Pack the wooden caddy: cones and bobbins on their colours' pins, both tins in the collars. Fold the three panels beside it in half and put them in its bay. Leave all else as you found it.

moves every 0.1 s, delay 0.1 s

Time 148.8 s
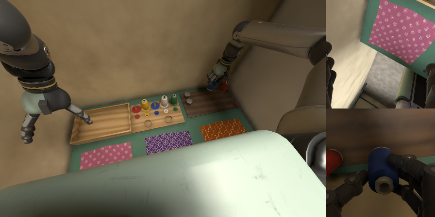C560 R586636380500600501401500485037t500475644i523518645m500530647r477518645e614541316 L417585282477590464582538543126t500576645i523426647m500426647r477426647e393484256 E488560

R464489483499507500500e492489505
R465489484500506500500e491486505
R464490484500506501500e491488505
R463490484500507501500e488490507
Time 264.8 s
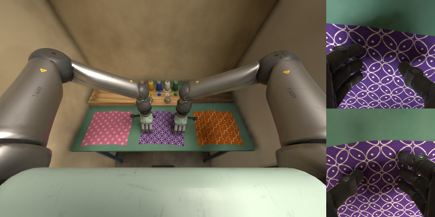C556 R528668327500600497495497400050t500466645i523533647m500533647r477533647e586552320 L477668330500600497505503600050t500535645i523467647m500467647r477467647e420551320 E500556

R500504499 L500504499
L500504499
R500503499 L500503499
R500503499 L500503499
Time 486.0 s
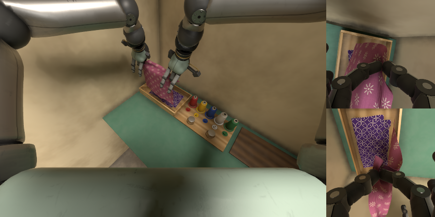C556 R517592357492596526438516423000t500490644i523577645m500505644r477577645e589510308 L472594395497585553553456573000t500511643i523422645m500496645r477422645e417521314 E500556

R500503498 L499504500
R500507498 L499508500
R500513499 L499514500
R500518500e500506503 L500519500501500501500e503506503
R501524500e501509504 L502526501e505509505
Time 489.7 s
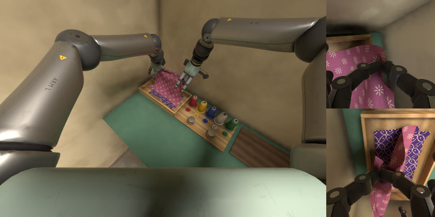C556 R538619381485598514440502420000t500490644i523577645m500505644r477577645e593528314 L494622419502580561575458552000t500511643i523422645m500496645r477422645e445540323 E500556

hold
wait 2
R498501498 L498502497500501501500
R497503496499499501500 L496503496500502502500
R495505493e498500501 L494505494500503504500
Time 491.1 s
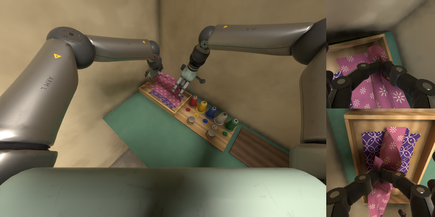C556 R534624377482598512441499419000t500490644i523577645m500505644r477577645e593530314 L489627413498579561585469543000t500511643i523422645m500496645r477422645e441539322 E500556

hold
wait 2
L498500499
L498500499
hold
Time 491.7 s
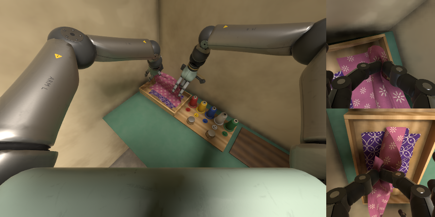C556 R534624377482598512441499419000t500490644i523577645m500505644r477577645e593530314 L489627413497579561585470543000t500511643i523422645m500496645r477422645e441539323 E500556

L499500499
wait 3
R500501499 L500501500500501501500
R501502500 L501502501500503501500
R502503501 L502503501501504502500
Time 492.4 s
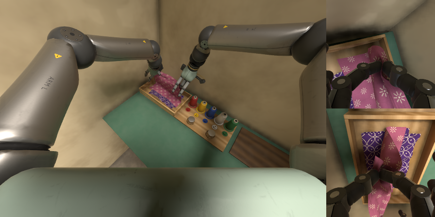C556 R534624377482598512441499419000t500490644i523577645m500505644r477577645e593530314 L489627414497580561586471542000t500511643i523422645m500496645r477422645e442539323 E500556

R503503502501501499500 L502503502502505504500
R504504503 L504504503501506505500
R505505504501500499500 L505505505501508506500
R506506505502500498500 L506506506502510507500e507510501
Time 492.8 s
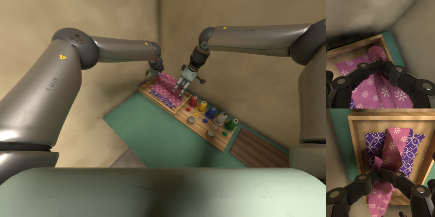C556 R535625378483598513440500420000t500490644i523577645m500505644r477577645e593531315 L490628415498579562591476534000t500511643i523422645m500496645r477422645e444539323 E500556

R506507505502501498500 L506506506502510507500
R506507505502501498500 L506507506502511508500
R506507506502501498500 L506506506503511508500e507509500
R506506505502501498500 L506506505502510507500e504512500
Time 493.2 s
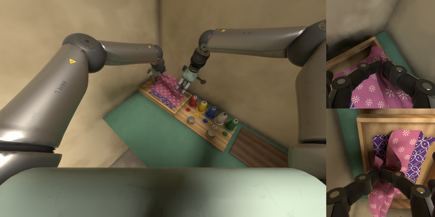C556 R538628381486598515440504420000t500490644i523577645m500505644r477577645e592532315 L493631418499577564597486518000t500511643i523422645m500496645r477422645e447542323 E500556

R504505504 L504506505502508506500
R503504503502500499500 L504504504502507505500
R503504502 L503504502501506504500e503507500
R503503501 L502503501501504503500e501508500
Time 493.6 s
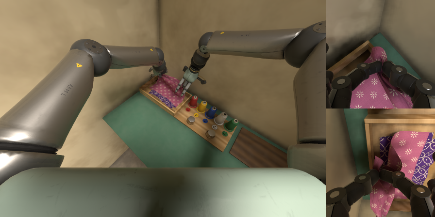C556 R540630383488598518440507421000t500490644i523577645m500505644r477577645e592533316 L495633421500575566600494506000t500511643i523422645m500496645r477422645e450546323 E500556

L500502501501503502500
R500502499 L500501500
R498502497499500500500 L499501499500502502500
R496503495498500501500 L498502497500503503500
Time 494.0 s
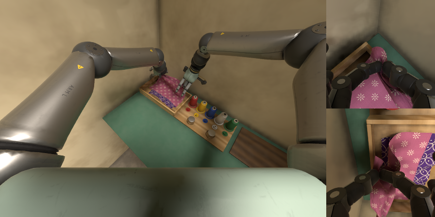C556 R540631384488598518440507421000t500490644i523577645m500505644r477577645e592534316 L496633421501575566600497502000t500511643i523422645m500496645r477422645e450547323 E500556

R494504493497500502500 L496502496500503504500
R492506490495499503500 L495503495500504506500
R491508489494498504500 L495504494500506508500
R490509488493498504500 L494505493500508510500e497502500
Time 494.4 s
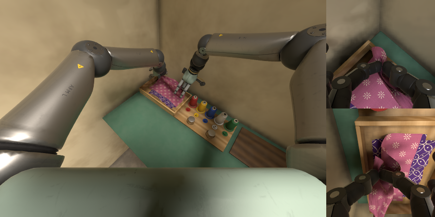C556 R538633381484598512440500420000t500490644i523577645m500505644r477577645e591535316 L495635420499575566600505496000t500511643i523422645m500496645r477422645e450547323 E500556

R491509489492498505500 L493507491500508511500e495506501
R490511488491498506500 L490510490499508512500e498504500
R489514487490498506500 L490511489499508513500e501502500
R489515487490498506500 L490512488499508514500e499506499
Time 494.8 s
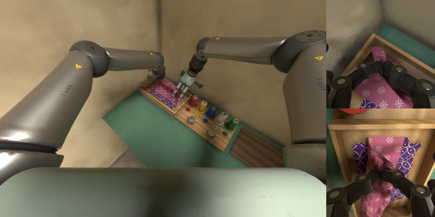C556 R533637376477597499443485419000t500490644i523577645m500505644r477577645e590539317 L491637416494575566596522483000t500511643i523422645m500496645r477422645e448547323 E500556

R490516488491499506500 L489514488499507513500
R491517488492499505500 L489517488498506511500
R493515491493499503500 L490515490498504510500
R494514492494499502500 L491516490498503508500
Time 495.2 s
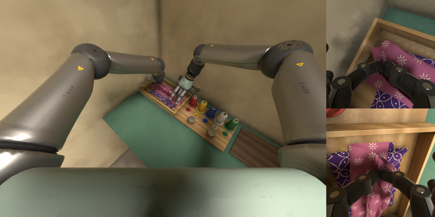C556 R528644371469594486447470421000t500490644i523577645m500505644r477577645e586545319 L487643411487575565588538473000t500511643i523422645m500496645r477422645e448549323 E500556

R496511493496499502500 L493513493499503506500
R497508495497499502500 L495509495499502504500
R499505496 L497506497499501503500
R500503498
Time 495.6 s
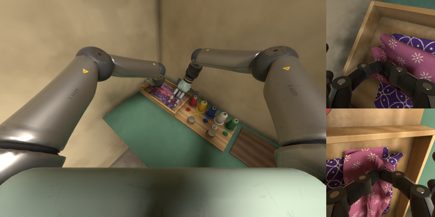C556 R526648369466592479449464422000t500490644i523577645m500505644r477577645e582549321 L485648408484576563584545468000t500511643i523422645m500496644r477422645e450551323 E500556

hold
L498500500
hold
hold
R502500499 L500499500501499499500
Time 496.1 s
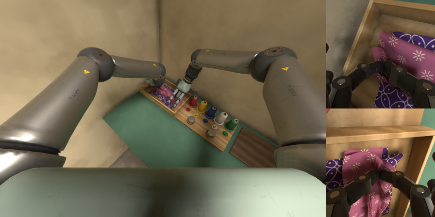C556 R526648369466592479449464422000t500490644i523577645m500505644r477577645e582550321 L484649408483576563583545468000t500511643i523422645m500496644r477422645e450551323 E500556

R502499499 L500497501501498498500
R502497500501501499500 L500495502501498497500
R502496500 L501493503501497496500
R503496500502500498500 L502491504501496495500
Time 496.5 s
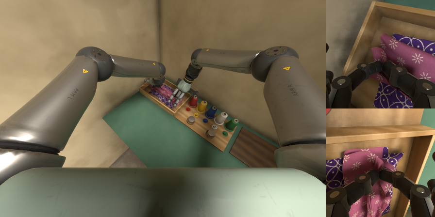C556 R527647369467592480448464422000t500490644i523577645m500505644r477577645e582549321 L485648408484576563585543470000t500511643i523422645m500496644r477422645e450551323 E500556

R503495501503500498500 L502489505501496493500
R503494502503501498500 L503487506502495492500
R504493502503501498500 L504484506502494491500
R504492502503501498500 L505481507502493490500
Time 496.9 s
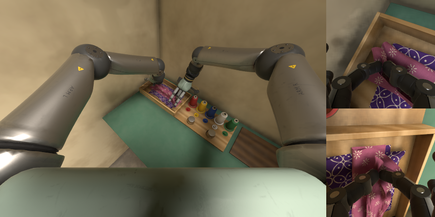C556 R528645370469594484447468421000t500490644i523577645m500505644r477577645e584547320 L487643411487576564591535477000t500511643i523422645m500496644r477422645e448549323 E500556

R505490503504501497500 L504480508502492488500
R505489503505501497500 L504482507501490488500
R505488503505501496500 L503485506501489488500
R506487504505501496500e503485498 L503486505501489487500
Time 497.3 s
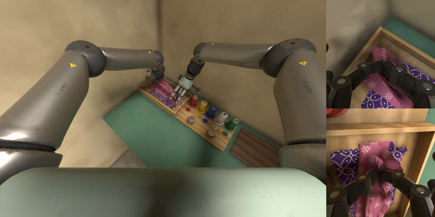C556 R530641372472595490445475420000t500490644i523577645m500505644r477577645e586544319 L489635413492577564597520489000t500511643i523422645m500496645r477422645e445547323 E500556

R507486505505501496500 L502487505501489487500
R507485505506501496500 L502486505500488487500
R506485505507501496500 L503486505500488487500
R506484505507501495500 L503486505500488487500
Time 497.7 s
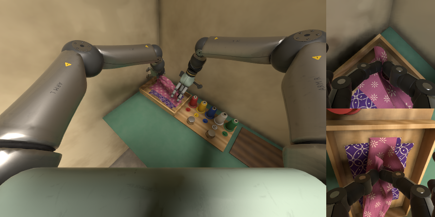C556 R532635374477597498443485419000t500490644i523577645m500505644r477577645e588539318 L491630416495578563600501506000t500511643i523422645m500496645r477422645e443547323 E500556

R506483504507502495500 L503486505500488487500
R506482505508502495500 L502486504501488487500
R506483505508502495500 L502485504501488488500
R506483504507502496500 L502485504500488488500
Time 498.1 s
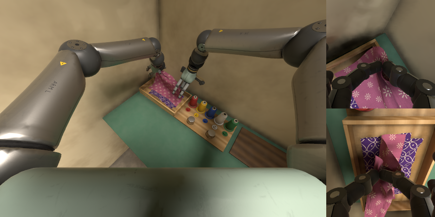C556 R535628378484598510440498420000t500490644i523577645m500505644r477577645e591533316 L492624418499578563596483524000t500511643i523422645m500496644r477422645e442546323 E500556

R505483504506501496500 L503485503499489488500
R504485503506501496500 L502484503499489488500
R503485503506501496500 L502483503498488488500
R504481503505501497500 L502483502498488488500
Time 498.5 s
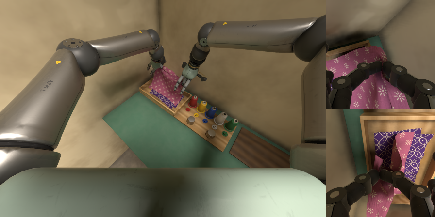C556 R537621380490598519439510421000t500490644i523577645m500505644r477577645e592528314 L493617419502579562586467540000t500511643i523422645m500496644r477422645e441546323 E500556

R505478503505502497500 L502483502499489488500
R504477503505502497500 L501484502499489489500
R502479502504501498500e499485495 L501485502498490490500
R502480502504501498500 L501486501498491490500
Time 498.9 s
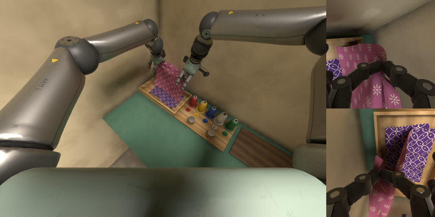C556 R539611382495596527438518424000t500490644i523577645m500505644r477577645e593523312 L495610421505580560571455554000t500511643i523422645m500496644r477422645e441544323 E500556

R502483501503501498500 L501488501499492491500
R502485500503500498500 L500490501499493493500
R502487501503500499500 L500492500499494494500
R502490501502501499500 L500493500500495495500
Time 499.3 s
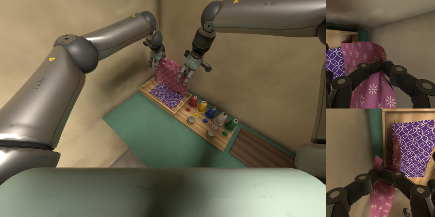C556 R540604383498595531438523425000t500490644i523577645m500505645r477577645e593518310 L495605421508580559558448563000t500511643i523422645m500496644r477422645e441543323 E500556

R501492500501501499500m500482491 L500495500500496496500
R500494499501500499500 L499496500500497497500
R500496499t500512495 L499497500500498498500
hold
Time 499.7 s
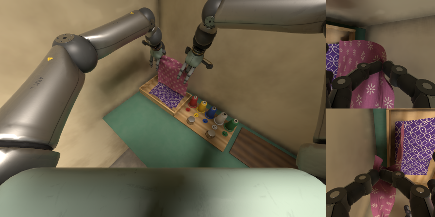C556 R541600384499594533438525426000t500490644i523577645m500505645r477577645e593516310 L495603422509580559551445566000t500511643i523422645m500496644r477422645e441543323 E500556

L500500499
hold
hold
hold
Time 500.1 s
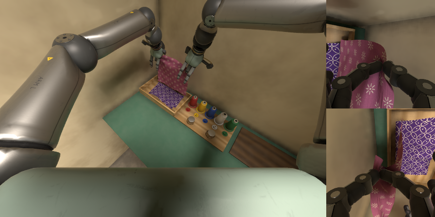C556 R541600384499594533438525426000t500490644i523577645m500505645r477577645e593516309 L495602422509580559551445566000t500511643i523422645m500496644r477422645e441543323 E500556

hold
Rm500481490
hold
Rt500513494
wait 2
R501502499 L500503499
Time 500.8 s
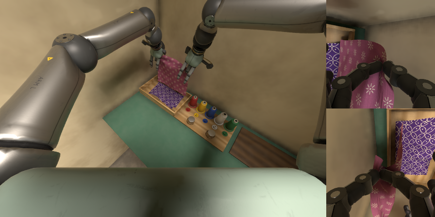C556 R541600384499594533438525426000t500490644i523577645m500505645r477577645e593516309 L495602422509580559551445566000t500511643i523422645m500496644r477422645e441543323 E500556

R501505500501501500500 L501506500
R501510501 L501510500
R500515500501500499500 L501514499500501500500
R494517493501499500500 L495517493498500501500
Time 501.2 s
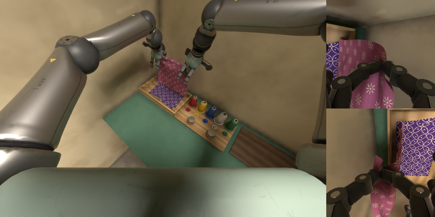C556 R541603384499594534437526427000t500490644i523577645m500505645r477577645e593517310 L496605422509580559551445566000t500511643i523422645m500496644r477422645e442544323 E500556

R486517485499499501500 L488517485497498501500
R484517481497500501500 L484517482496495500500
R484518481496499501500 L484518482495494499500
R486517485496499501500 L486518484495495499500
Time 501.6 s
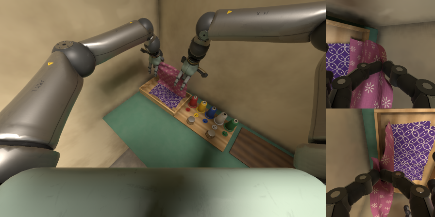C556 R536611379498595532438524425000t500490644i523577645m500505645r477577645e593521312 L491613417506583556548449571000t500511643i523422645m500496644r477422645e437547323 E500556

R489514488497499501500 L490515488496496499500
R493510491498500501500e496501502 L493510491497497500500
R496507493498500501500 L495506493498498500500
hold
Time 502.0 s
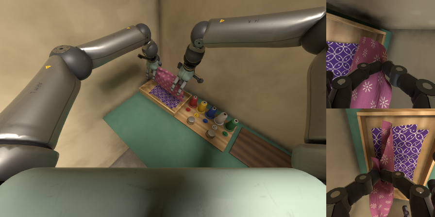C556 R532616374497596528438520424000t500490644i523577645m500505645r477577645e591523313 L487619412504586551544452576000t500511643i523422645m500496644r477422645e433550323 E500556

R499501498 L499501498
hold
hold
hold
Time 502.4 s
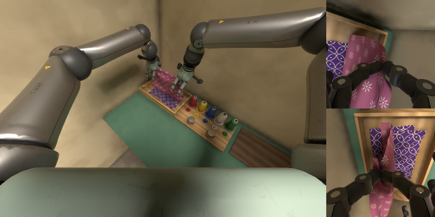C556 R531617374496596527438519424000t500490644i523577645m500505645r477577645e590523313 L487619411504586551543453577000t500511643i523422645m500496644r477422645e432550323 E500556

hold
hold
hold
hold
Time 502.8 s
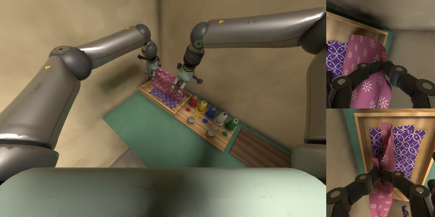C556 R531617374496596527438519424000t500490644i523577645m500505645r477577645e590523313 L487619411504586551543453577000t500511643i523422645m500496644r477422645e433550323 E500556

R498502497 L498503497499498500500
R496505495499500500500 L496505496498497499500
R494508493 L495508494498496499500
R493510492498499501500 L493510492497495498500
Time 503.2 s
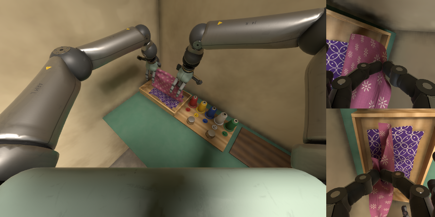C556 R530618372496597526438518423000t500490644i523577645m500505645r477577645e590524314 L486620410503587549540454579000t500511643i523422645m500496644r477422645e433551323 E500556

R491513489497499501500 L491513489495493497500
R489516487497499501500 L489515487494492497500
R487519484496499501500 L487519485493490497500
R487520484496499502500 L487520485493489497500
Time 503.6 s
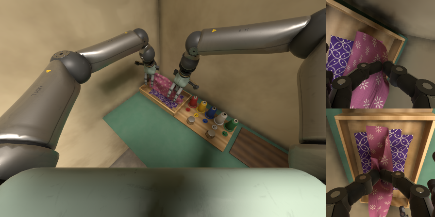C556 R526624368494597522439514422000t500490644i523577645m500505645r477577645e588527315 L482626406501590543530459586000t500511643i523422645m500496644r477422645e431553322 E500556

R487520484496499502500 L487520485493490497500
R489518486496500501500 L488518486494491497500
R490515488497500501500 L490514489495493498500
R492511490498499501500 L492511491496494498500
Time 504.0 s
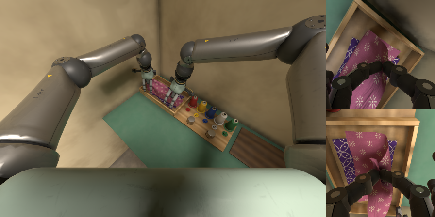C556 R520632361492598516439508421000t500490644i523577645m500505645r477577645e586532317 L476635400500594534515466593000t500511643i523422645m500496644r477422645e428558322 E500556

R495508492498499501500 L494508494497495498500
R497506495 L496506495498497499500
R500503498499500500500 L499503498499498499500
R502502501499501500500 L501501500499497499500
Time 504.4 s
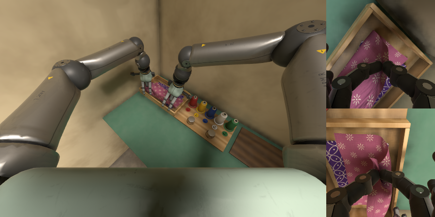C556 R518635359491599513440505420000t500490644i523577645m500505645r477577645e585534318 L474638397500595530508470595000t500511643i523422645m500496644r477422645e427560321 E500556

R504501504499501500500 L502500502499496498500
R506501505 L503501503499494496500
R508502506499501500500 L504502505499492495500
R509504508498502500500 L505502506499491494500
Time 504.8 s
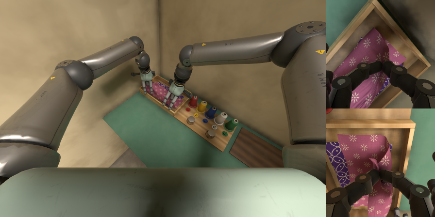C556 R520636361491599512439504421000t500490644i523577645m500505645r477577645e585535318 L475638399502596529500471596000t500511643i523422645m500496644r477422645e429560322 E500556

R510506510497503500500 L506502507499489493500
R511508511497504499500 L506504508499488492500
R512511512497504499500 L507506509499488491500
R512513512498504500500e495505502 L507507510499487491500
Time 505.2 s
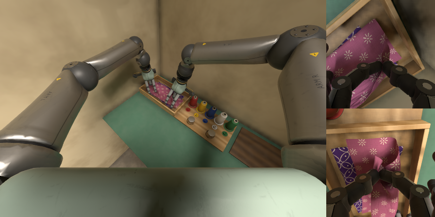C556 R524638366492599508435501424000t500490644i523577645m500505645r477577645e584537319 L478639402508596527481474595000t500511643i523422645m500496645r477422645e433562322 E500556

R511514511498504500500e495506502 L508509510500487491500
R510513509497504499500 L508511509500488491500
R508512507497503499500 L506513508500490492500
R506511505498502500500 L506513508500491493500
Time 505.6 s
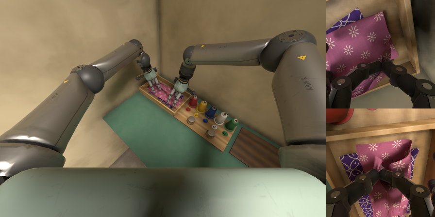C556 R529644371493600504431498427000t500490644i523577645m500505645r477577645e582539320 L483643407516595528460480590000t500511643i523422645m500496645r477422645e437565322 E500556

R505510504499502500500 L505511507501492494500
R505508503499502500500 L503509505501494495500
R503505502 L501507503500496497500
R502504500 L500504502500497498500
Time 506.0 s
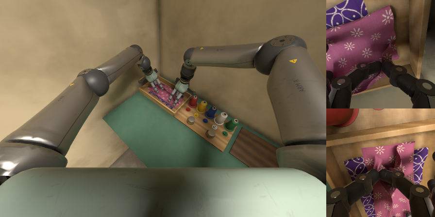C556 R531647373492600503429496429000t500490644i523577645m500505645r477577645e580543321 L485648409521593530450483585000t500511643i523422645m500495645r477422645e440568321 E500556

L500502501
hold
L499499500501500500500
hold
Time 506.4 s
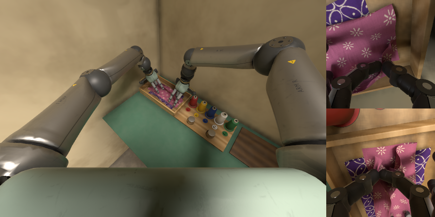C556 R531648374492600503429496429000t500490644i523577645m500505645r477577645e580543321 L486649410521593531448484584000t500511643i523422645m500495645r477422645e442569321 E500556

L498500499
hold
hold
R499499497 L497498499
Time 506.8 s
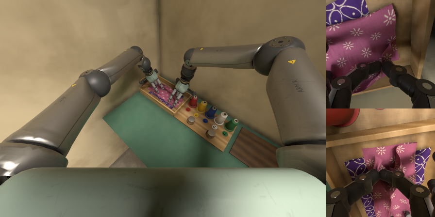C556 R531648374492600503429496429000t500490644i523577645m500505645r477577645e580543321 L486649410521593531448484584000t500511643i523422645m500495645r477422645e441569321 E500556

R497496494499500500500 L496496497500500501500
R494492491 L494494495499501502500
R491490488499499501500 L492492493498501503500
R487488483499498502500 L490490491498502504500
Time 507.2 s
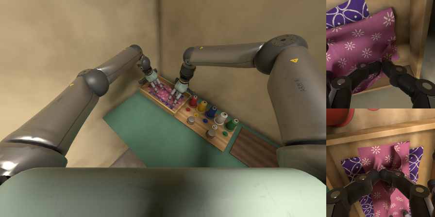C556 R529646371492600502429495429000t500490644i523577645m500505645r477577645e580542321 L484647409520593529449484585000t500511643i523422645m500495645r477422645e440568321 E500556

R484487479499498503500 L489490489497502504500
R481490477498499503500 L489492488496501504500
R481494476498499504500 L489493489495500503500
R483498479498499504500 L490496491496500503500
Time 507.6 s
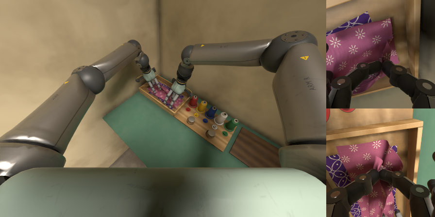C556 R521641363487599500431491428000t500490644i523577645m500505645r477577645e583540320 L480643404515596524452486587000t500511643i523422645m500495645r477422645e437566322 E500556

R486500483498500504500 L493497492497500503500
R490501487 L494498494497499502500
R495501491499500501500 L495499496
R498501494
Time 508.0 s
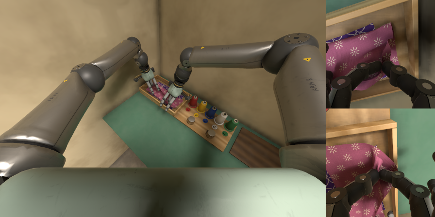C556 R516641358483598498432487428000t500490644i523577645m500505645r477577645e584541319 L478642401513597519452489587000t500511643i523422645m500495645r477422645e438564322 E500556

R499500496 L497500499
R500500497 Lm500519490
hold
hold
R501502498499499501500 L499500500
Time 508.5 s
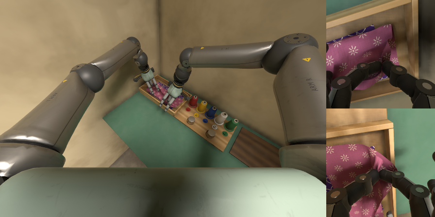C556 R515640357482598498432486428000t500490644i523577645m500505645r477577645e584541319 L478642401513597519452489587000t500510643i523422645m500495645r477422645e437564322 E500556

R502504499497499502500
R504507500495499503500 L501501501
R504509501494499505500 L502502502501499499500
R505511502492499507500 L502502503501498499500
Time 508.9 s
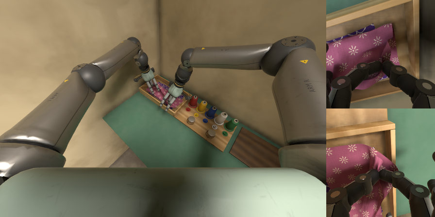C556 R516642358479597492434480428000t500490644i523577645m500505645r477577645e585543320 L478643401513597519452489587000t500510643i523422645m500495645r477422645e438564322 E500556

R506512503491498507500 L502502503501498499500
R506512502492498506500 L502501503501498499500
R505511501493499506500 L501501502
R503508500494499504500 L501501501501499499500
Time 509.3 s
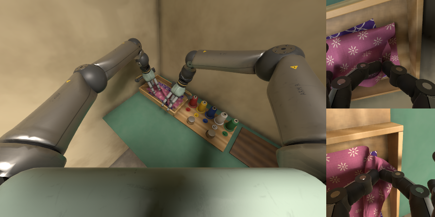C556 R518647360469593480438465430000t500490644i523577645m500504645r477577645e584548320 L480644402514597520450489586000t500510643i523422645m500495645r477422645e440564322 E500556

R503506500496499503500 L500500501
R503505501498500501500 L499501502501499499500
R506505503 L501501503501498499500
R510506507498501498500 L503503505502497498500
